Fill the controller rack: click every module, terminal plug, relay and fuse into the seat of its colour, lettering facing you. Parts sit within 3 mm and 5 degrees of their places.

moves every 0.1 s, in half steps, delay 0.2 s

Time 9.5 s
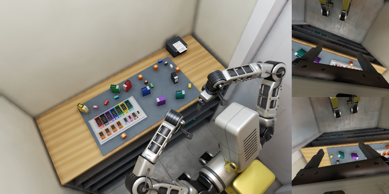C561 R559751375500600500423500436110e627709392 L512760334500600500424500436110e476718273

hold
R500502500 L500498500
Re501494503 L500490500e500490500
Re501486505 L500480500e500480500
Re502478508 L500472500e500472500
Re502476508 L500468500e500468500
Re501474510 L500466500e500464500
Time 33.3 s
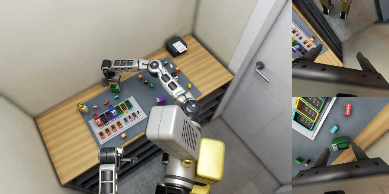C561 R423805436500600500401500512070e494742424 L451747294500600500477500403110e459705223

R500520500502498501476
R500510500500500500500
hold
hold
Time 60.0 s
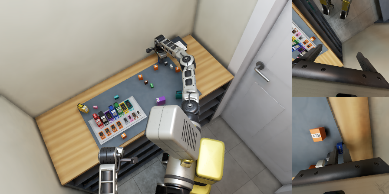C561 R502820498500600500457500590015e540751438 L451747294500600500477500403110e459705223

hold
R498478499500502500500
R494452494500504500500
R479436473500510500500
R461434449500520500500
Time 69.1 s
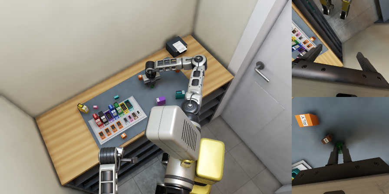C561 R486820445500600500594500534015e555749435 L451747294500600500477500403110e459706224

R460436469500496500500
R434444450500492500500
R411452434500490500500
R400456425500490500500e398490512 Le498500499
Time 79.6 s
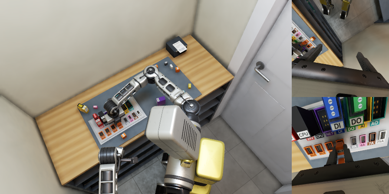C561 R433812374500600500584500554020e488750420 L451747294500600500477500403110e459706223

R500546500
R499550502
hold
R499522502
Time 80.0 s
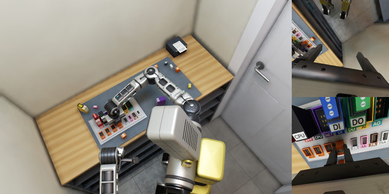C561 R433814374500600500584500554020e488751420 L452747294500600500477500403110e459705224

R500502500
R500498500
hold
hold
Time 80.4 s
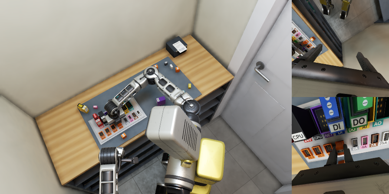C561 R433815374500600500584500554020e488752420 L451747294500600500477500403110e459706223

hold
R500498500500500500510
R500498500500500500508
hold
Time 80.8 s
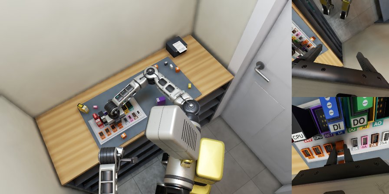C561 R433815374500600500584500554020e488752420 L451747294500600500477500403110e459706223

hold
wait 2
R501474503
R506448506500498500507
R523442523500492500500
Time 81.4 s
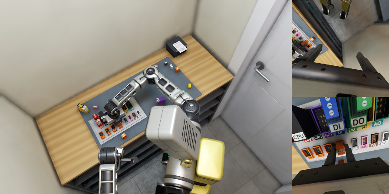C561 R433815374500600500584500554028e488751420 L451747294500600500477500403110e459706223

R546454544500484500500
R569464568498476499500
R586474586499472497500
R596482594501470498500
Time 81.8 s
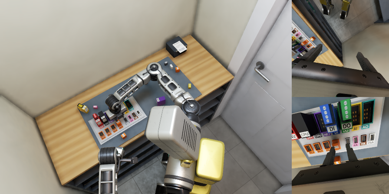C561 R438804379499600500581500559035e494747425 L451747294500600500477500403110e459706223

R596488594500468500500
R596494594500466500500
R597500595501466498500
R597502595501468498500
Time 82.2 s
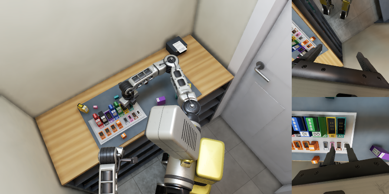C561 R456799399499600500566501575035e519747436 L451747294500600500477500403110e459706223

R597504595501468498500
R597506595501468498500
R596508594501466498500
R595510595500466500500e597512465 Le499500502
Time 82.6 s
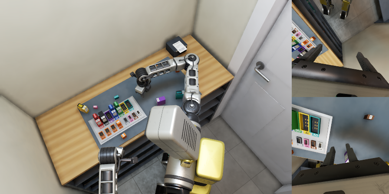C561 R477800420500600500546500589035e547748437 L451747294500600500477500403110e459706223

R595510595500466500500
R596512594500468500500
R597512595501468498500
R597512595501466498500e546508469
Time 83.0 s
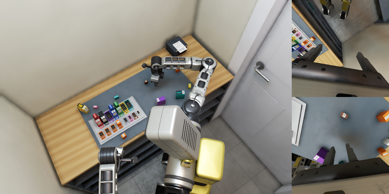C561 R497802440499600500523501597035e569750430 L451747294500600500477500403110e459706223

R596512594501466498500
R590512588503468499500
R581512580503472499500
R561512562500478500500
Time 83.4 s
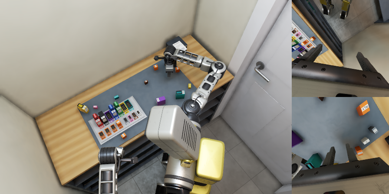C561 R518804461500600499499501600035e580751424 L451747294500600500477500403110e459706223

R542514543500484500500e501506498
R520514521
R507512509501496498500
R499512502
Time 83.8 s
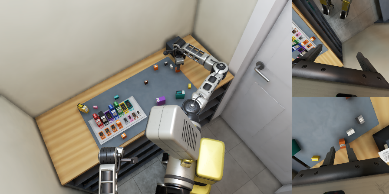C561 R532807475500600500482500598035e582751423 L451747294500600500477500403110e459706223

R498512499
hold
R500502500
hold
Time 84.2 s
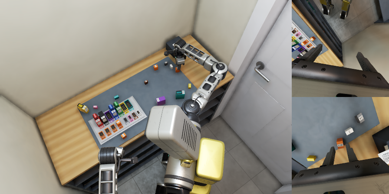C561 R532810476500600500481500598035e581751423 L451747294500600500477500403110e459706223

hold
R498512499500504500500
R497524501500508500500
R497534501
R499534502501504503500
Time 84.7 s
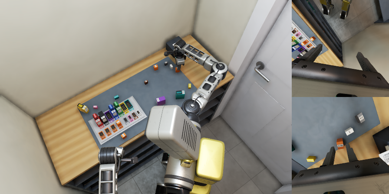C561 R532812476500600500483500599035e581751423 L451747294500600500477500403110e459706223

R500526500
R500514500
R498506499
hold
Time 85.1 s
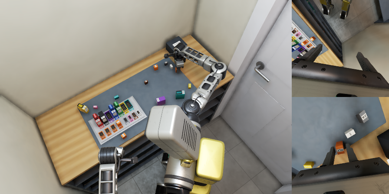C561 R532817476499600500486500599035e581751423 L451747294500600500477500403110e459706223

hold
R502500501501500498465
hold
R500502500
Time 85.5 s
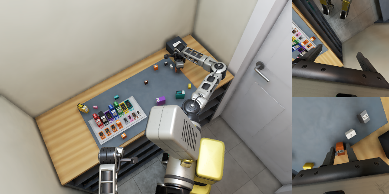C561 R532818476499600500486500599035e581751423 L451747294500600500477500403110e459706223

hold
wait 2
R498492499
R494480494497496501500e500504500
R477468477500488500500e505506496
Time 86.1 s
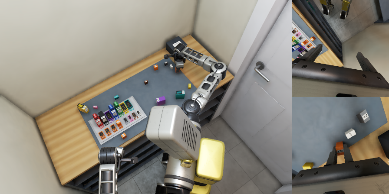C561 R532818476500600501486499599020e580751423 L451747294500600500477500403110e459706223

R454462456500476500500
R432460434500464500500
R415460420500456500500
R406460412500452500500e475500518
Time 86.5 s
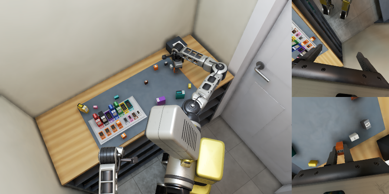C561 R527812471500600501477499597020e581752423 L451747294500600500477500403110e459706223

R405460409498450499500
R405462409498450499500
R405466409498452499500
R405470409499452502500
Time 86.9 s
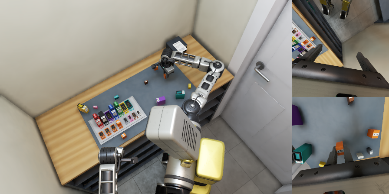C561 R508804452500600501445499583020e576751427 L451747294500600500477500403110e459706223

R405472409499450502500
R405474409500450500500
R405476409498450499500
R405478409497452501500
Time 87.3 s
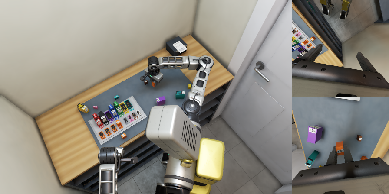C561 R488797433500600501419499558020e560749434 L451747294500600500477500403110e459706223

R407482410499452502500e381484509 Le501500498
R407486410500450500500e378478498
R404490411500450500500e375480487
R405498409500450500500
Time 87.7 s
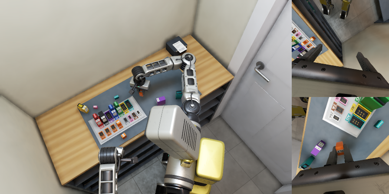C561 R468792413500600500403500525020e535746438 L451747294500600500477500403110e459706223

R405506409499450502500
R405514409499450502500
R405524409499452502500
R411532415499454502500
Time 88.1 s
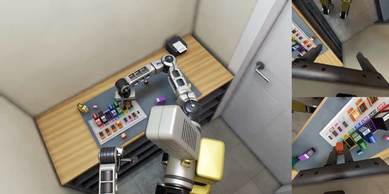C561 R448792393501600500401501488020e508743432 L451747294500600500477500403110e459705223

R419540424501458503500
R437544442501468503500
R456546460499478502500
R478544482500488500500
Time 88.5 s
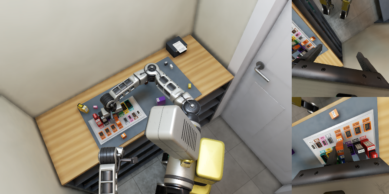C561 R430798374500600500411500455020e486745419 L451747294500600500477500403110e459706223

R493540496
R499534502
R499526502
hold
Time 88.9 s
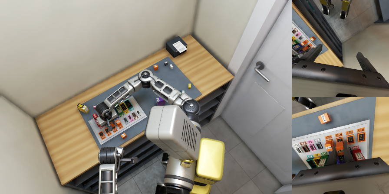C561 R424807369500600500416500446020e481750413 L451747294500600500477500403110e459706223

R500504500
hold
hold
R501504498
R501508498
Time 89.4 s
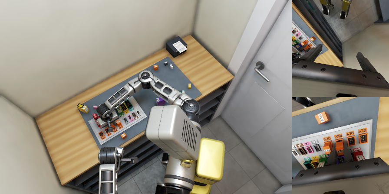C561 R424811369500600500416500446020e481751413 L451747294500600500477500403110e459706223

R501516498
R502522501
R502534501
R500548500
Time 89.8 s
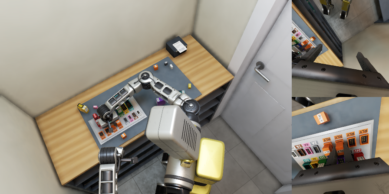C561 R424813368500600500416500446020e481752413 L451747294500600500477500403110e459706223

R500550500
R500548500498500499500
R500522500
R500502500
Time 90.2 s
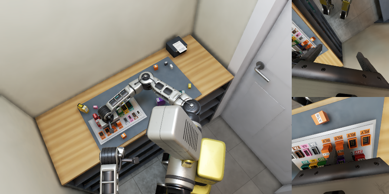C561 R424815368499600501416500446020e481754412 L452747294500600500477500403110e459705223

R500498500
hold
hold
hold
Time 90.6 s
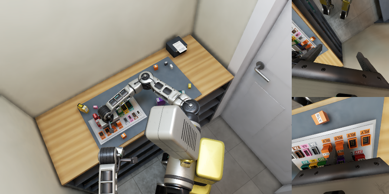C561 R424815368499600500416500446020e481754413 L451747294500600500477500403110e459706223

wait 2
R500498500500500500510
R500498500500500500508
R500498500
hold
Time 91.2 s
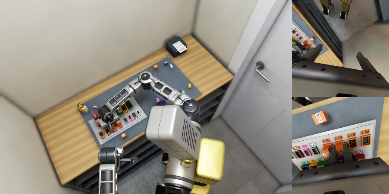C561 R424815368499600500416500446030e481753413 L451747294500600500477500403110e459706223

hold
hold
R500472500
R504448498e499468502
R515446486500496500500
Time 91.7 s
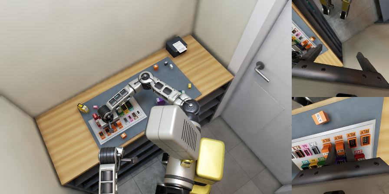C561 R424815369500600500416500446028e481753413 L451747294500600500477500403110e459706223

R532464473500492500514
R555482454500488500500
R572496440501486498500
R569506443499486497500
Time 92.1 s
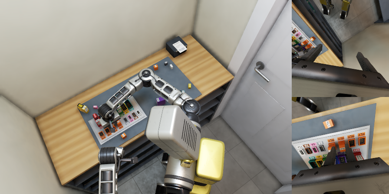C561 R429805364499600500418499443041e481748414 L451747294500600500477500403110e459706223

R551514456498488499500
R529520475
R511522490
R501520498
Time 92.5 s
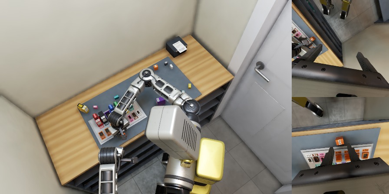C561 R442806354500600500424500435042e482748414 L451747294500600500477500403110e459706223

R500516500
R500510500
hold
hold
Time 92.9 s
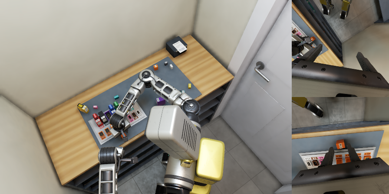C561 R443810353500600500424500435042e482750414 L451747294500600500477500403110e459706223

hold
R497512501
R497524501
R500532500
R500532500500502500500
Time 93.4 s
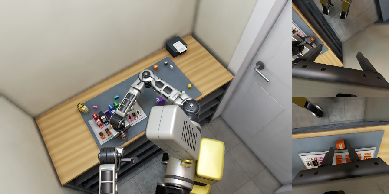C561 R442811353500600500424500435042e482751414 L451747294500600500477500403110e459706223

R500526500
R500514500500500500476
R500506500
R500504500
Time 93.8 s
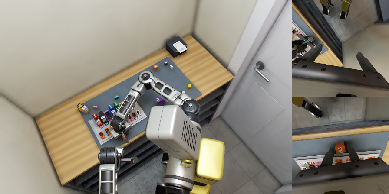C561 R442817353500600500423500436042e482754414 L451747294500600500477500403110e459706223

hold
hold
R496488500500504500500
R490472501500512500500
R476464502500534500500
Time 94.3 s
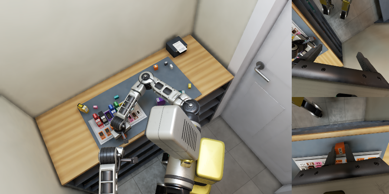C561 R442818353500600500423500436027e482755413 L451747294500600500477500403110e459705223

R462466505500554500500
R448472506500570500500
R442476508500578500500
R440480507502582501500
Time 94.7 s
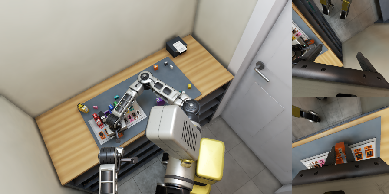C561 R436811354500600500408500461027e480752412 L451747294500600500477500403110e459706223

R439484508501584503500e479486473
R439492508499584502500
R439496508499582502500
R440500507500580500500
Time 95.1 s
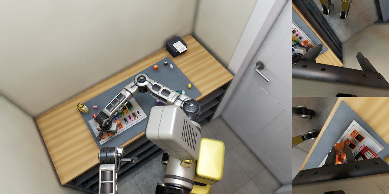C561 R423807355500600500402500521027e475750406 L451747294500600500477500403110e459706223

R443504506500576500500
R453506505502566501500
R465506505501552503500
R479510504499530502500
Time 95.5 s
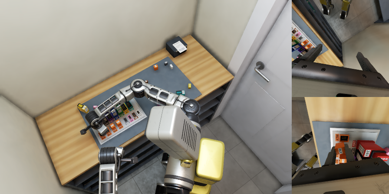C561 R409808357501600500434500575027e470750396 L451747294500600500477500403110e459706224

R489512503500514500500
R496512500
R500510500
R500508500
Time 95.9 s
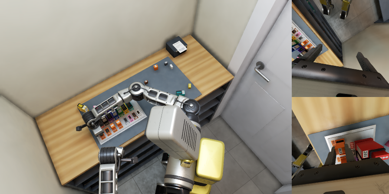C561 R406810357500600500446500584027e469751394 L451747294500600500477500403110e459706224

hold
R500500500
hold
hold
hold
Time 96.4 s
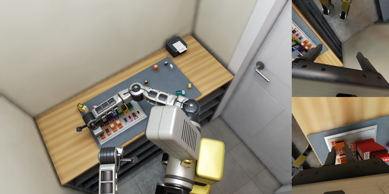C561 R406811357500600500446500584027e468752394 L451747294500600500477500403110e459706224

R500502500
R500506500499500502500
R500514500
R500522500
R501536498
R500548500
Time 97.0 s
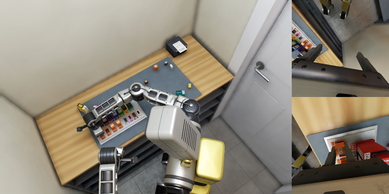C561 R406812357499600500446500584027e469753394 L451747294500600500477500403110e459706223

R500552500
hold
R500526500
R502502501
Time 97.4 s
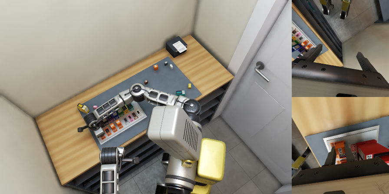C561 R406814357498600500446499584027e469754394 L452747294500600500477500403110e459706223

R500498500
hold
hold
hold
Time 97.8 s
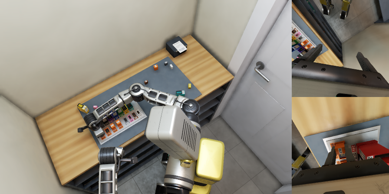C561 R406815357499600500446500584027e469754394 L451747294500600500477500403110e459706223

R500498500500500500510
R500498500500500500508
hold
hold
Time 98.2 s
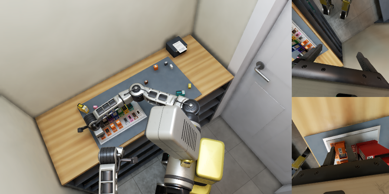C561 R406815357499600500446499584037e469754394 L451747294500600500477500403110e459706224

hold
hold
R501476498
R503450502
R511434516
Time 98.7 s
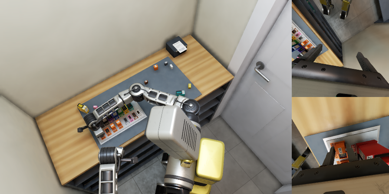C561 R406814357499600500446500584035e469754394 L451747294500600500477500403110e459706224

R523430532498502499500
R543434560498504499500
R563442586501506498500
R575456605501506498500
